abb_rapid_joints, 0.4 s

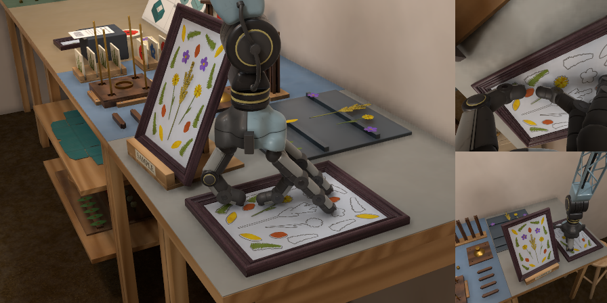R joints 15 47 0 117 -1 17 11, 602 -142 8, -2 0 -100, 91 -42 -2, 16, tips 0 -21 158, 30 125 157, 0 18 160, -30 125 157. Torso joints 618. Camera 252 -1013 560, 30 85 -44, 93 -36 -4
MoveAbsJ [14.9,47.1,0.4,116.8,-1.2,17.1,11.2], vmax, fine, tool0;
g_MoveTo 15.9;
Set_thumb [0.0,-21.0,157.7];
Set_index [30.3,124.6,156.9];
Set_middle [0.0,18.3,159.6];
Set_ring [-30.3,124.8,156.9];
Set_torso [617.8];

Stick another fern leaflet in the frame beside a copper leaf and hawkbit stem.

MoveAbsJ [14.5,47.1,0.3,116.9,-1.1,17.0,11.4], vmax, fine, tool0;
g_MoveTo 15.8;
Set_thumb [0.0,-21.1,157.6];
Set_index [30.3,125.6,156.9];
Set_middle [0.0,18.8,159.8];
Set_ring [-30.3,125.4,156.5];
